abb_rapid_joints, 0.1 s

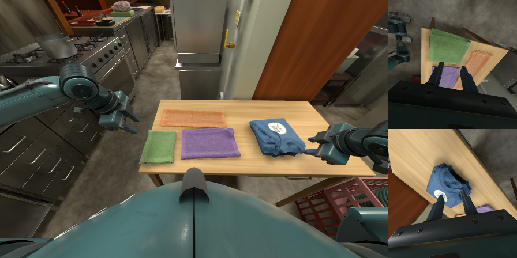R joints 111 105 -121 134 57 -64 -18, 366 -412 963, 50 -9 -86, -70 54 -46, 41. L joints 76 63 -73 123 79 -80 -30, 429 218 1002, 26 -18 -95, 97 5 25, 40. Torso joints 424. Base. Head 0 49. Camera 108 0 1349, 66 0 -75, 0 -100 0
T_ROB_R: MoveAbsJ [110.8,104.6,-120.9,134.2,56.9,-63.9,-18.4], vmax, fine, tool0;
T_ROB_R: g_MoveTo 40.5;
T_ROB_L: MoveAbsJ [75.9,63.5,-73.5,123.0,79.4,-80.0,-29.9], vmax, fine, tool0;
T_ROB_L: g_MoveTo 40.4;
Set_torso [423.5];
Set_base [0.0,0.0,0.0];
Set_head [0.1,48.8];

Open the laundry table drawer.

T_ROB_R: MoveAbsJ [106.1,113.5,-122.9,136.2,47.0,-56.7,-24.3], vmax, fine, tool0;
T_ROB_L: MoveAbsJ [75.9,63.5,-73.5,123.0,79.4,-80.1,-29.8], vmax, fine, tool0;
